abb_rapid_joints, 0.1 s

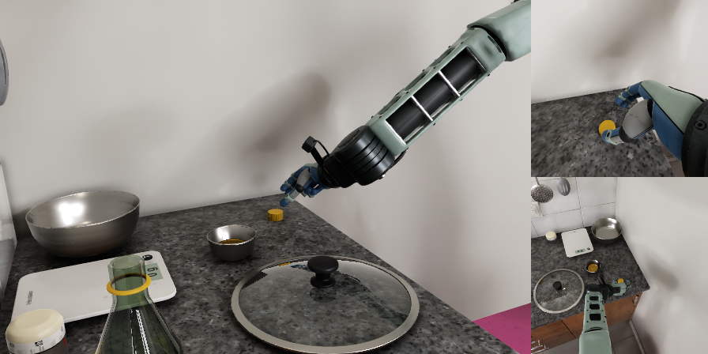R joints -76 18 3 111 100 -53 -4, 541 527 51, 39 62 -68, 88 -48 7, 51, tips 13 8 105, 20 71 105, 5 72 105, -8 34 55, -18 33 50. Camera -323 904 368, 90 -34 -28, -37 -93 -4
MoveAbsJ [-75.7,18.3,2.8,110.7,100.2,-53.3,-4.1], vmax, fine, tool0;
g_MoveTo 50.6;
Set_thumb [12.7,8.1,104.7];
Set_index [19.7,71.0,105.2];
Set_middle [5.4,71.5,105.2];
Set_ring [-8.4,33.8,55.3];
Set_little [-18.1,32.6,50.0];

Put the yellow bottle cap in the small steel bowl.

MoveAbsJ [-75.6,18.8,2.8,110.6,99.9,-53.2,-3.7], vmax, fine, tool0;
g_MoveTo 51.0;
Set_thumb [12.8,7.5,104.7];
Set_index [19.8,70.1,105.2];
Set_middle [5.4,71.3,105.2];
Set_ring [-8.5,33.8,55.4];
Set_little [-17.9,32.7,50.0];
